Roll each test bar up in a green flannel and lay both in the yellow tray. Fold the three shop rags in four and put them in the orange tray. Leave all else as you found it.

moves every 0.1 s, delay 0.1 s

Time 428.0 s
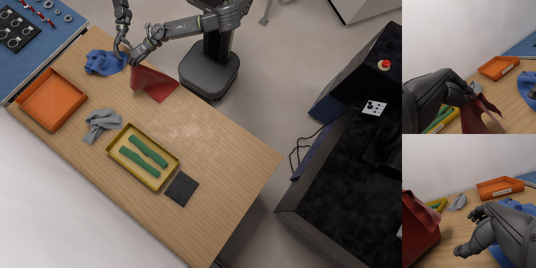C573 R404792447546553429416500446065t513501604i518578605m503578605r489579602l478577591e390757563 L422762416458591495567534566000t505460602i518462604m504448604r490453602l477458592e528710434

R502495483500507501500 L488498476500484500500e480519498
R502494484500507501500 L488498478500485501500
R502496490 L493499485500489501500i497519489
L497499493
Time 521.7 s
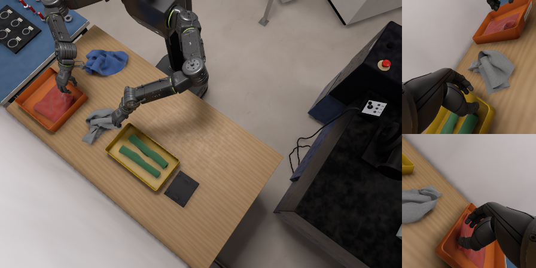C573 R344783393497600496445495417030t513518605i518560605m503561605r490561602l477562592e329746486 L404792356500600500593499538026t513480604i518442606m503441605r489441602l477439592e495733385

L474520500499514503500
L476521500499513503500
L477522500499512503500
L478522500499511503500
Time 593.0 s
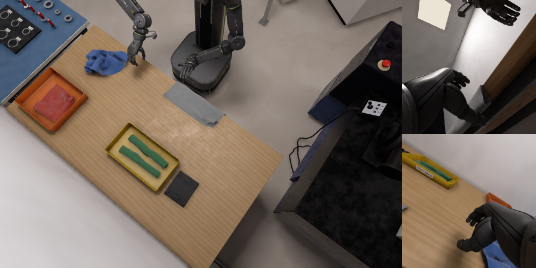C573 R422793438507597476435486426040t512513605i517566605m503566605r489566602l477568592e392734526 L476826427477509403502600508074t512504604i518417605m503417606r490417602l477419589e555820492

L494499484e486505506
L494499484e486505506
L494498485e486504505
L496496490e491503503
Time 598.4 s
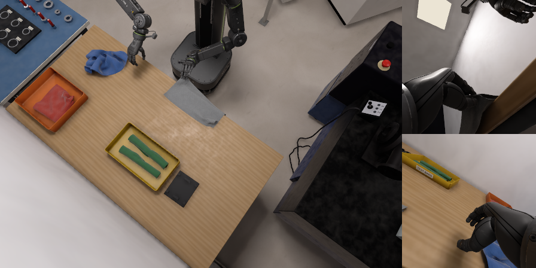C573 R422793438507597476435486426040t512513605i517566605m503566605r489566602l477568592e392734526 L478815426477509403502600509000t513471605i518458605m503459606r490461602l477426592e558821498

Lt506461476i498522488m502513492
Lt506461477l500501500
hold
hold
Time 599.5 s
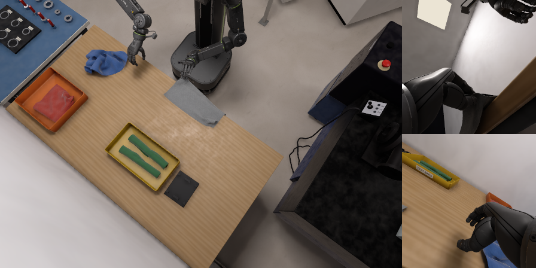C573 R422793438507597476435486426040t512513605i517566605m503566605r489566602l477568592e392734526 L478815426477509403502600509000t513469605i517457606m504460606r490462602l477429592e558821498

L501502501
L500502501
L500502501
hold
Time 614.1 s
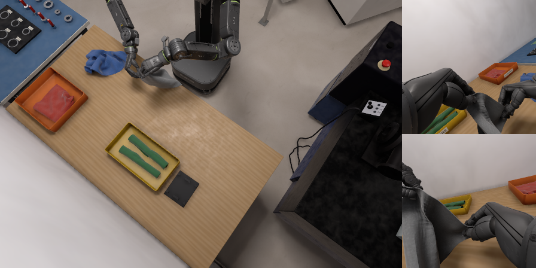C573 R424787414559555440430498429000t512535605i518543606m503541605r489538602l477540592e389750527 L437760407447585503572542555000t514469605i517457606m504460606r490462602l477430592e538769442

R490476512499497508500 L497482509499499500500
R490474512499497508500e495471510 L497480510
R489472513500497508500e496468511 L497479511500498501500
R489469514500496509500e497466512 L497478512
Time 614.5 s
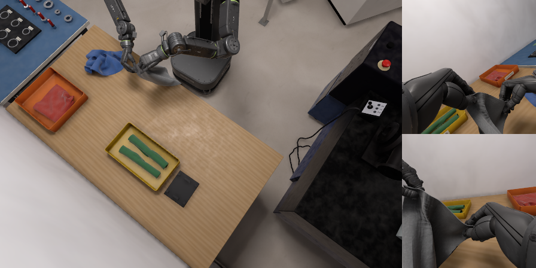C573 R421780417556559442432492427000t512535605i518543606m503541605r489538602l477540592e387744530 L436755409447585502572543555000t514469605i517457606m504460606r490462602l477430592e536767441

R488468515500496510500e498466513 L496477512500498501500
R488467515500496510500 L496477513499498500500
R487467515500495510500 L495477513499498500500
R487466515500495511500 L495477514
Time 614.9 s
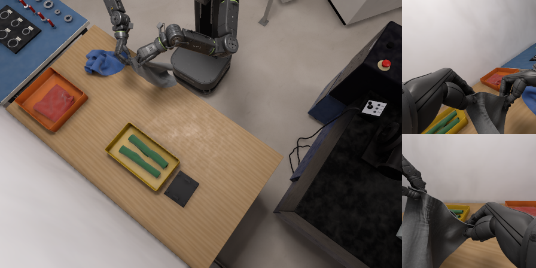C573 R416770422551565444437484424000t512535605i519543606m503541605r489538602l477540592e386733535 L434747413447585501570543557000t514469605i517457606m504460606r490462602l477430592e534764441

R487465516500495511500 L495477514500498501500
R487465517499496512500e508461517 L495477514
R487465517499496512500e509464517 L495478514499498501500
R487466517500495512500e506473517 L494478515499498500500
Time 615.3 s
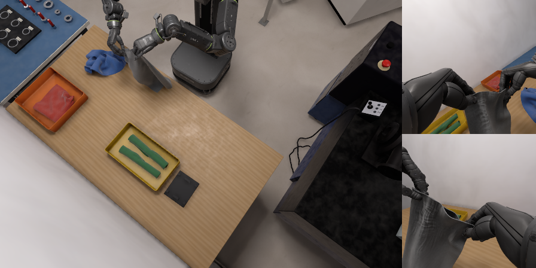C573 R411758427546571446444476421000t512536605i519543606m503541605r489538602l477540592e387720542 L432740417446584499568544558000t514469605i517457606m504460606r490462602l477430592e531760440

R488467516500495512500e500485517 L494480515499498500500
R488468516500495512500e497491517 L494480515500498501500e491485499
R489469516500495512500 L494482515500498501500e495481499
R489470516500495511500e498494516 L494482515499498501500e498478499
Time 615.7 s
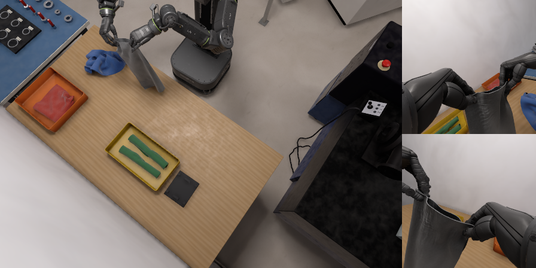C573 R406746433537577448453467418000t512536605i519543606m503541605r489538602l477540592e387712550 L430732422446584497567545560000t514469605i517457606m504460606r490462602l477430592e527753440

R490470516499495511500e498496509 L494484514499498500500e499477500
R489470516499495511500e496497514 L494484514499498501500e499477500
R489473515499496511500 L494486514500498501500e497482501
R490474515500496511500 L494487514500498501500
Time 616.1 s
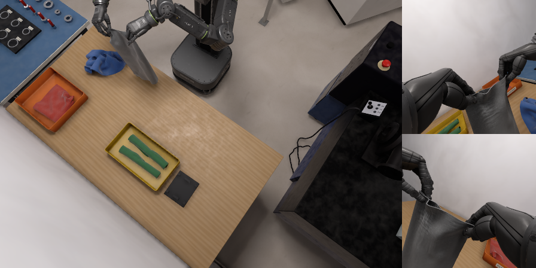C573 R402737438530581449462462416000t512536605i519543606m503541605r489538602l477540592e387711554 L427727426445584495565546561000t514469605i517457606m504460606r490462602l477430592e527747440

R491476514500496511500 L494488513500498500500
R492477513500496510500 L495489512e494488502
R492478512500496509500 L495490512500498500500e496486502
R493479512500496509500 L495490512e496484503
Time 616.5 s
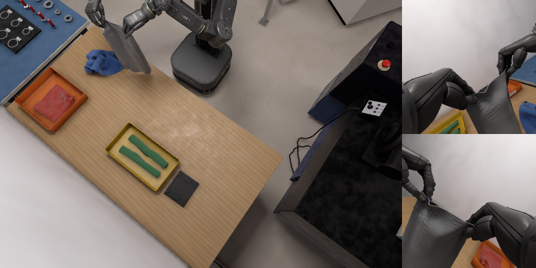C573 R398728442522584450471457414000t512536605i519543606m503541605r489538602l477540592e386710559 L425723431445583494563546562000t514469605i517457606m504460606r490462602l477430592e524742441

R493481511500497508500 L495492511499498501500e496485503
R494482510499497507500 L495492510e496486503
R495484509499497507500 L496492509e499488502
R496486508499498506500 L497494508e498489502
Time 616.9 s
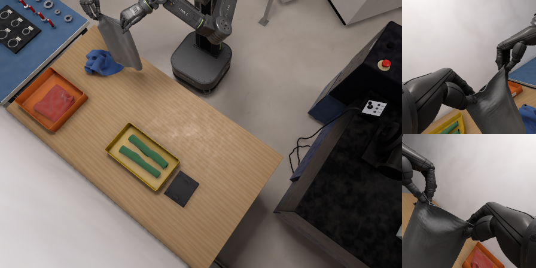C573 R394721446515586451480454414000t512536605i519543606m503541605r489538602l477540592e385710562 L422720435445583492562547563000t514469605i517457606m504460606r490462602l477430592e523736442

R498491506500498504500 L499496506500499500500
hold
hold
hold
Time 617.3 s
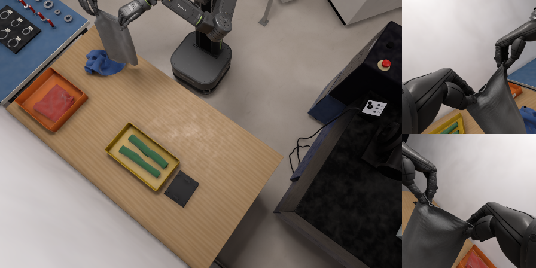C573 R393718448512586451484453413000t512536605i519543606m503541606r489538602l477540592e385710562 L421719436445583492561547564000t514469605i517457606m504460606r490462602l477430592e523734442

hold
hold
hold
hold
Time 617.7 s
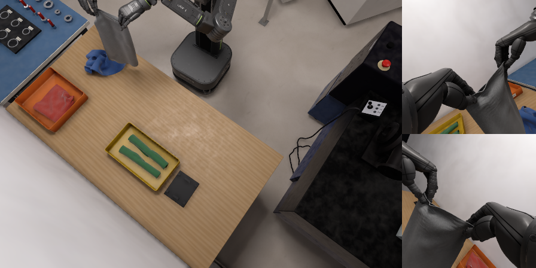C573 R393718448512586451484453413000t512536605i519543606m503541606r489538602l477540592e385710562 L421719436445583492561547564000t514469605i517457606m504460606r490462602l477430592e523734442

hold
hold
hold
hold
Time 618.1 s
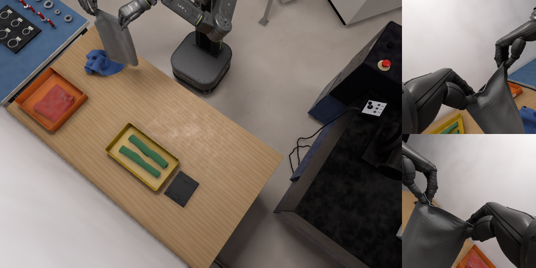C573 R393718448512586451484453413000t512536605i519543606m503541606r489538602l477540592e385710562 L421719436445583492561547564000t514469605i517457606m504460606r490462602l477430592e523734442

hold
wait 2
B502500499
B507499498
B514498495
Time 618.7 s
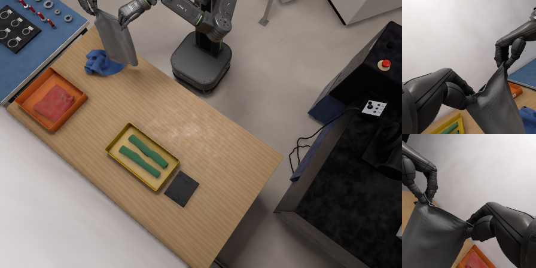C573 R393718448512586451483453413000t512536605i519543606m503541606r489538602l477540592e384710562 L421718436445583492561547564000t514469605i517457606m504460606r490462602l477430592e522734441

R499500499 B521497493
B528496490
B534495488
B540494486
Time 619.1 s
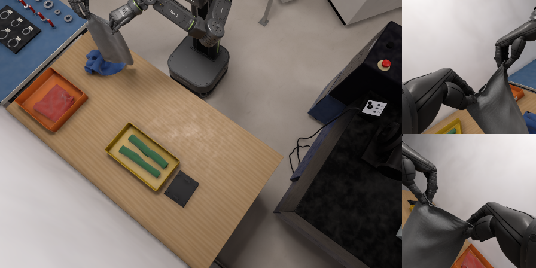C573 R381718442511586451481453414000t512536605i519543606m503541606r489538602l477540592e377710556 L409719429445583494563547562000t514469605i517457606m504460606r490462602l477430592e510734432

B545494485
B549493483
B551492482
B553492482
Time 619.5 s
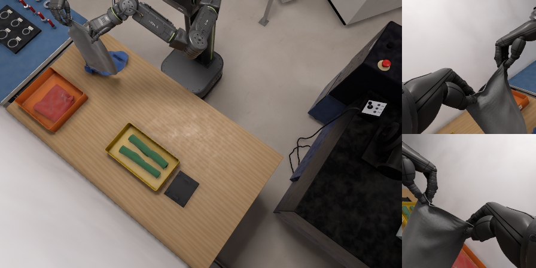C573 R361718432508586450477453415000t512536605i519543606m503541606r489538602l477540592e362710547 L388719418444583496566547559000t514469605i517457606m504460606r490462602l477430592e490734416

B555492481
B555492481
B554492481
B552492482
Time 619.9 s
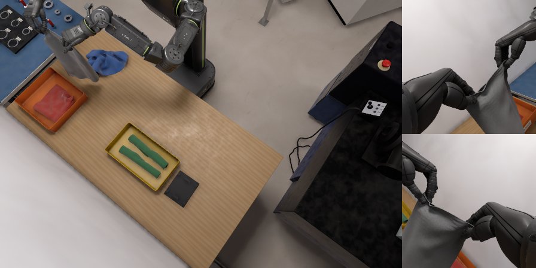C573 R340718424506586450472453416000t512536605i519543606m503541606r489538602l477540592e350710540 L367719409444583499569547555000t514469605i517457606m504460606r490462602l477430592e471734403

B549493483
B545494485
B540494486
B534495488
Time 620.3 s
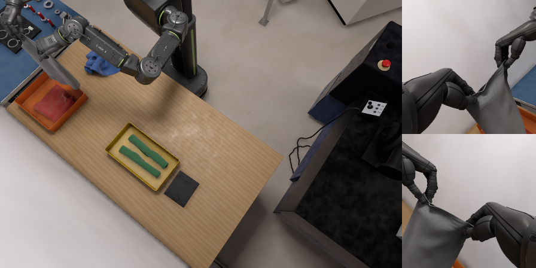C573 R317718416503586450468453418000t512536605i519543606m503541606r489538602l477540592e331710530 L343719399444583502572547551000t514469605i517457606m504460606r490462602l477430592e444734386

B528496490
B522497492
B515498495
B508499498
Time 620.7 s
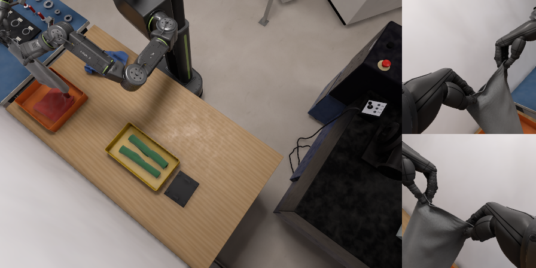C573 R307718413502586450466453419000t512536605i519543606m503541606r489538602l477540592e324710527 L332719396444583504573547550000t514469605i517457606m504460606r490462602l477430592e433734380

hold
hold
hold
hold
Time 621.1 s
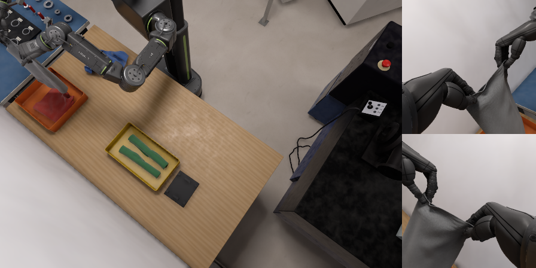C573 R307718413501586450466453419000t512536605i519543606m503541606r489538602l477540592e323710527 L332718396444583503573547550000t514469605i517457606m504460606r490462602l477430592e432734380

hold
hold
hold
R502499501 L502499501
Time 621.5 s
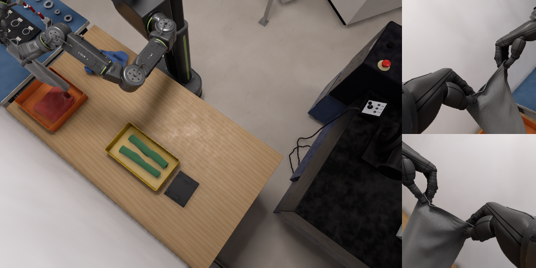C573 R307718413502586450466453419000t512536605i519543606m503541606r489538602l477540592e323710526 L332719395444583504573547550000t514469605i517457606m504460606r490462602l477430592e432734380

hold
hold
hold
hold
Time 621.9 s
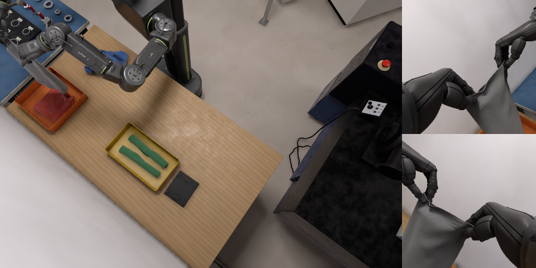C573 R307718413502586450466453419000t512536605i519543606m503541606r489538602l477540592e323710526 L332719395444583504573547550000t514469605i517457606m504460606r490462602l477430592e432734380

hold
hold
hold
hold
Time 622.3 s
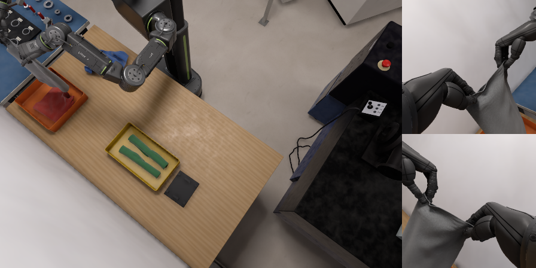C573 R307718413502586450466453419000t512536605i519543606m503541606r489538602l477540592e323710526 L332719396444583504573547550000t514469605i517457606m504460606r490462602l477430592e432734380

hold
hold
hold
hold
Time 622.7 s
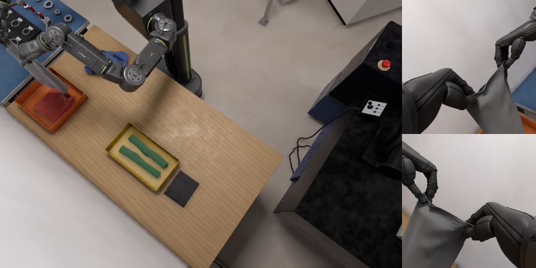C573 R307718413502586450466453419000t512536605i519543606m503541606r489538602l477540592e323710526 L332719395444583504573547550000t514469605i517457606m504460606r490462602l477430592e432734380

hold
hold
hold
hold
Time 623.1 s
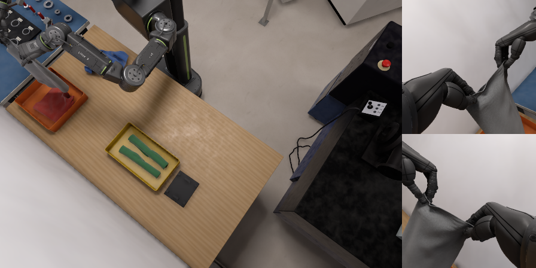C573 R307718413502586450466453419000t512536605i519543606m503541606r489538602l477540592e323710526 L332719395444583504573547550000t514469605i517457606m504460606r490462602l477430592e432734380

hold
hold
R502499501500501500500
R503501502501505501500 L501501499500502500500
R504504503501510501500 L500503498500504500500
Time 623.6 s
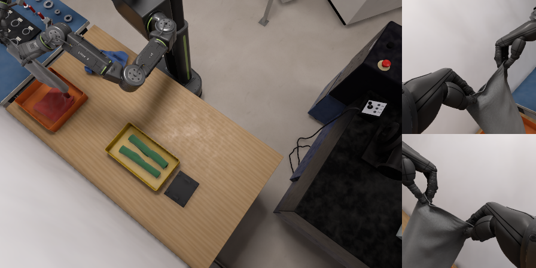C573 R307718413501586450465453419000t512536605i519543606m503541606r489538602l477540592e323709526 L332719395444583504573547549000t514469605i517457606m504460606r490462602l477430592e432734380

R506506504502513502500 L500504498500506500500
R507506504502514502500 L500504498501506500500
R507506505502514502500 L500504498501506500500
R506506505502515502500 L499505497500506499500
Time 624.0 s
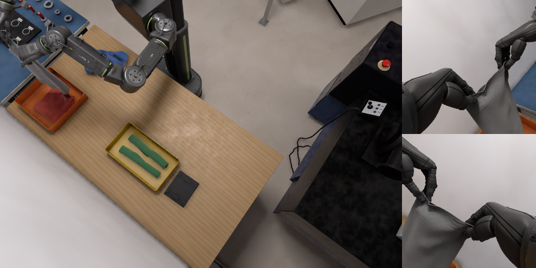C573 R308721414492587452454454424000t512536604i519543606m503541606r489538602l477540592e327704528 L331720395445583508576547545000t514469605i517457606m504460606r490462602l477430592e433736379

R505506505502515502500 L499505497500506499500
R505506504502514502500 L499505497500506499500
R505507504502511502500 L499505498500506500500
R505506503501509501500e500499495 L499506498501506500500
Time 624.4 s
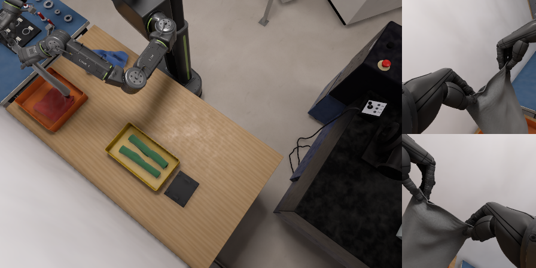C573 R309723415483588455444454431000t512536604i519543606m503541606r489538602l477540592e329701527 L330722394446584511580546540000t514469605i517457606m504460606r490462602l477430592e433737379

R505507503501507500500 L498506499501505500500
R504508503501506499500 L498506499500505499500
R505508504501505499500 L498506499500505499500
R505508504501505500500 L499506499500505499500
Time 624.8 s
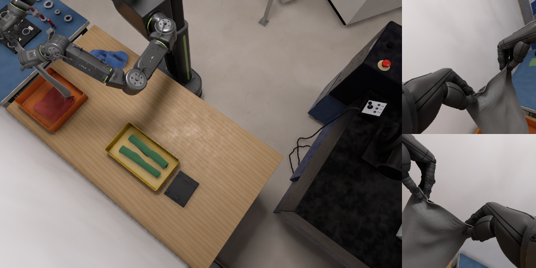C573 R310726416479588458438455436000t512536604i519543606m503541606r489538602l477540592e330700526 L330724393448584515582545535000t514469605i517457606m504460606r490462602l477430592e433739378

R505507504500505500500 L499506499500505500500
R505507503500504500500 L499506499500505500500
R503505502500503500500 L499504499
hold
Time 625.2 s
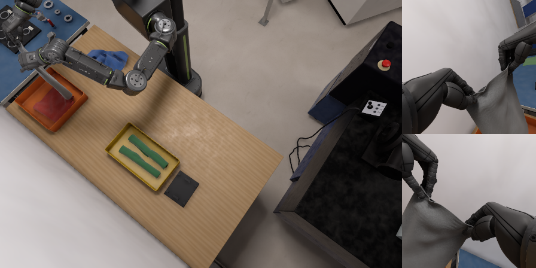C573 R311728417477589460434455440000t512536604i519543606m503541606r489538602l477540592e330700526 L329727393449584518585544530000t515469605i517457606m504460606r490462602l477430592e433741378

L501500500
hold
R502499501
hold
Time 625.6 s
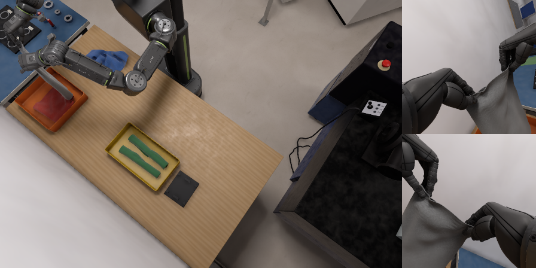C573 R311729418476589460433456440000t512537604i519543606m503541606r489538602l477540592e330700525 L328727392450584519585544529000t515469605i517457606m504460606r490462602l477430592e433742378

hold
hold
R502499501 L502500501
hold
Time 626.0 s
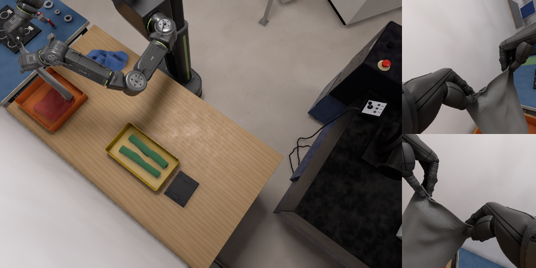C573 R311729418476589460433456440000t512537604i519543606m503541606r489538602l477540592e330700525 L329727392450584519585544529000t515469605i517457606m504460606r490462602l477430592e433742378

hold
hold
hold
hold
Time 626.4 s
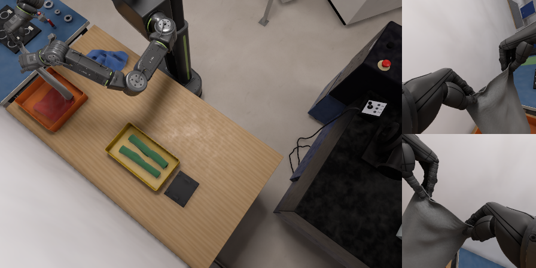C573 R312729418476589460433456440000t512537604i519543606m503541606r489538602l477540592e330700525 L329727392450584519585544529000t515469605i517457606m504460606r490462602l477430592e433742378

hold
hold
R503504505501500499500 L503504505500500499500
R504509509 L505509509
R505512512501500499500 L506512512501500499500
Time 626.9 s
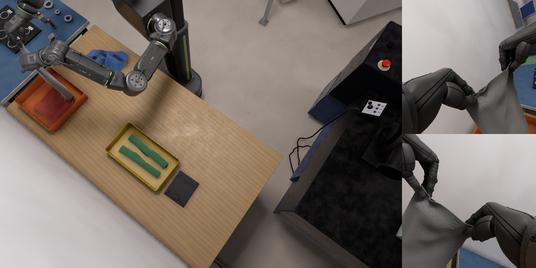C573 R312730418477589461433456440000t512537604i519543606m503541606r489538602l477540592e330700526 L329728393450585519585544529000t515469605i517457606m504460606r490462602l477430592e433742378

R505513512501500499500 L506513512501500499500
R503514509 L504514509
R501515504 L502515504500500499500
R499516501e497504498 L500515501
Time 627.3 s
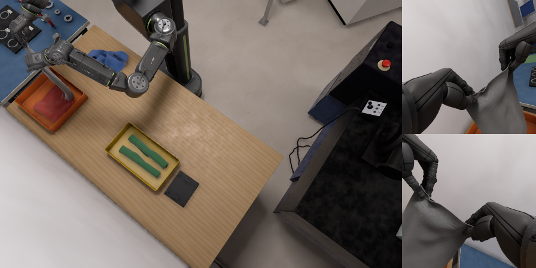C573 R313736422478590462433457440000t512537604i519544606m503541606r489538602l477540592e328702529 L330734397451585520586543529000t515469605i517457606m504460606r490462602l477430592e435745377

R497515498500499500500e497504497 L499515499500499500500
R493514493500497500500 L496514495500498500500
R489513488500496500500 L494514492500496500500
R485512484500495500500 L491514488500495500500
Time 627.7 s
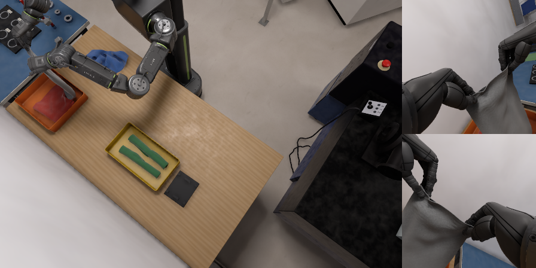C573 R310741420479590461434458438000t512537604i519544606m503541606r489538602l477540592e327704527 L329739395451585519585542531000t515469605i517457606m504460606r490462602l477430592e435748377

R484513482500495500500 L490514487500495500500
R483513481499495500500 L489514485499495500500
R482513479499495501500 L489515485499494501500
R481513478498494501500e495510480 L489515484499494501500e495505502
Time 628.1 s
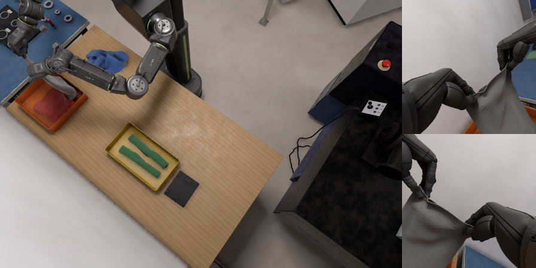C573 R304746413481590460438458434000t512537604i519544606m503541606r489538602l477540592e324708522 L325744390450585515583543536000t514469605i517457606m504460606r490462602l477430592e433750378

R481513477498494501500e495511479 L488515484499494502500e495505502
R480514476498494502500e491519478 L487516482499494502500
R479515475498495502500e490524477 L485517481499494502500
R478517474497495502500e492523475 L484519480499494502500
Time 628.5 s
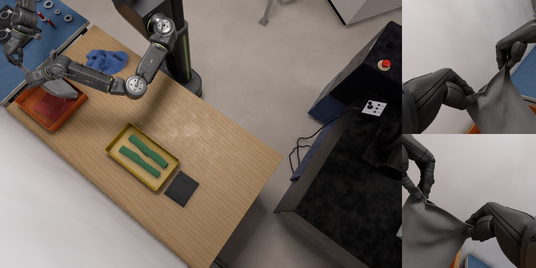C573 R297751404483589457444456430000t512537604i519543606m503541606r489538602l477540592e322713514 L320750383447584511579544542000t514469605i517457606m504460606r490462602l477430592e431752379

R479516475497496502500 L485518480498495503500
R486511483498497502500 L490512486
R494505492
hold
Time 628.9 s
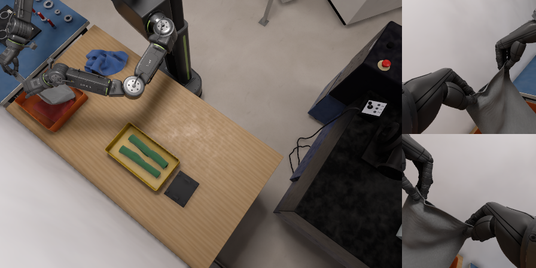C573 R291756397484588455447454429000t512537604i519543606m503541606r489538602l477540592e321717509 L315755378445583508577547544000t514469605i517457606m504460606r490462602l477430592e429755380

hold
R501499501499500500500
hold
hold
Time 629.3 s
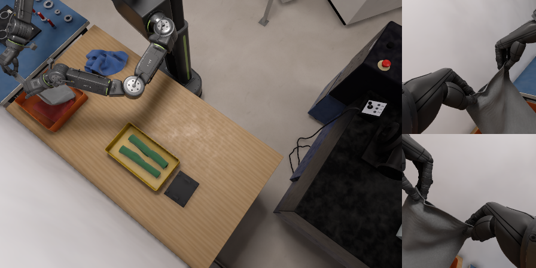C573 R291756397483587454447453429000t512537604i519543606m503541606r489538602l477540592e320718508 L315755378445583507576547544000t514469605i517457606m504460606r490462602l477430592e429755380

hold
hold
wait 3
R494506492499499501500 L495507493500499501500
R487513484 L488514486499498502500
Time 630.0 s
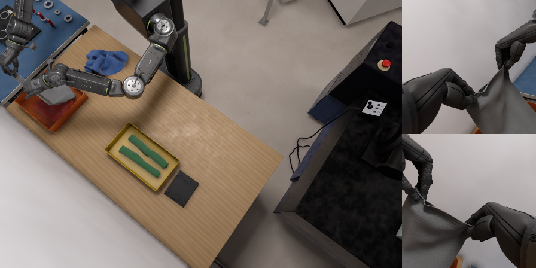C573 R291756397483587454448453429000t512537604i519543606m503541606r489538602l477540592e320718508 L315755378445583507576547544000t514469605i517457606m504460606r490462602l477430592e429755380

R481519479498499502500 L483520480
R480521477498499502500 L481522479498499503500
R482522480497499502500 L483523481498499503500
R485521483497499502500 L486522483498499503500
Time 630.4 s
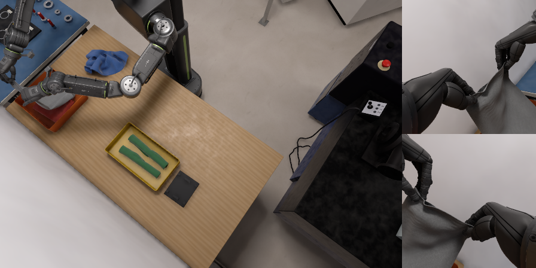C573 R284763388483586452450450429000t512537604i519543606m503541606r489538602l477540592e320725499 L308763370442581505574550545000t514469605i517457606m504460606r490462602l477430592e424758383

R486522485497500502500 L487522485498499503500
R487521487497500502500 L488521486
R491515491 L492515490499499502500
hold
